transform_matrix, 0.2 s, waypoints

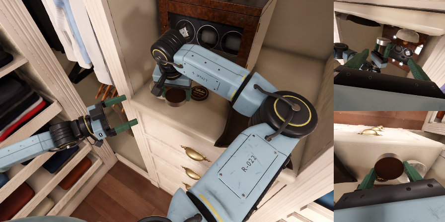R 454 -363 90, 15 -9 -98, 47 88 -1, 75. L 441 -195 81, 24 -97 0, 97 24 0, 110. Camera -2 -275 569, 64 -7 -77, -20 -98 -7
right matrix: -0.869 0.471 0.154 0.454 0.462 0.882 -0.089 -0.363 -0.178 -0.006 -0.984 0.090; gripper: 0.075
left matrix: 0.004 0.970 0.245 0.441 0.005 0.245 -0.970 -0.195 -1.000 0.005 -0.004 0.081; gripper: 0.110

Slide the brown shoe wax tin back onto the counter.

right matrix: -0.786 0.603 0.138 0.450 0.593 0.798 -0.112 -0.381 -0.178 -0.006 -0.984 0.083; gripper: 0.065
left matrix: 0.004 0.970 0.245 0.441 0.004 0.245 -0.970 -0.195 -1.000 0.005 -0.002 0.082
